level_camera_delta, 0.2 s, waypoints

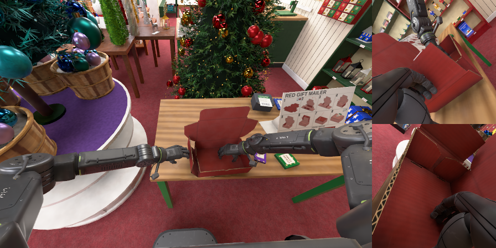R 216 674 348, -1 100 0, -95 -1 33, 52, tips 12 5 104, 18 69 105, 4 70 105, -11 73 102, -23 74 92. L -22 611 312, 27 94 22, -91 32 -28, 51, tips 12 -7 105, 17 -71 105, 3 -71 105, -10 -72 102, -24 -73 92. Base. Head -3 49. Camera 689, 0 75 66, 100 0 0

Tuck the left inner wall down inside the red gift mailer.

R501511498500500501499t501502500i500501501m500501500r500500500l500499500 L528483504496502508501t500500500i500500500m500500500r500500500l500500500
